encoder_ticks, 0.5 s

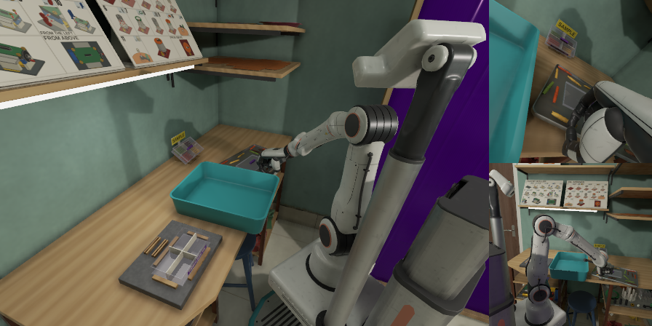R joints 27 -1 128 57 32 -96, 572 -122 8, 16 3 -99, 97 16 16, 0, tips 23 58 155, 26 76 157, 10 64 90, -14 61 80, -31 59 72. Torso joints 316. Base. Camera -177 585 652, 69 -52 -49, -58 -81 4
2350,2040,3502,2692,2418,950,0,23,58,155,26,76,157,10,64,90,-14,61,80,-31,59,72,316,0,0,2048

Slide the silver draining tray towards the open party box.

2353,2041,3501,2688,2426,943,0,23,53,154,26,82,157,10,64,90,-14,60,81,-31,59,73,316,0,0,2048
